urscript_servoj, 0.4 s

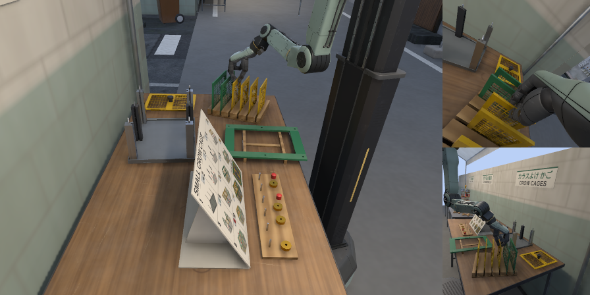R joints 85 2 96 31 -73 -54, 232 -452 168, 4 -3 -100, 82 -57 5, 2, tips 19 44 149, 31 65 150, 8 65 150, -13 48 79. Torso joints 835. Base. Camera 722 952 737, -24 -80 -55, -96 27 3
servoj([1.4913, 0.0292, 1.6744, 0.5448, -1.2658, -0.9372])
rq_move(251)
set_thumb([0.019, 0.044, 0.149])
set_index([0.031, 0.065, 0.150])
set_middle([0.008, 0.065, 0.150])
set_ring([-0.013, 0.048, 0.079])
set_torso([0.835])
set_base([0.000, 0.000, 0.0000])

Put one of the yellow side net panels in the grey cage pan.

servoj([1.4913, 0.0297, 1.6891, 0.5424, -1.2785, -0.9292])
rq_move(255)
set_thumb([0.022, 0.072, 0.138])
set_index([0.029, 0.054, 0.146])
set_middle([0.007, 0.052, 0.144])
set_ring([-0.013, 0.048, 0.074])
set_base([0.000, 0.000, 0.0004])
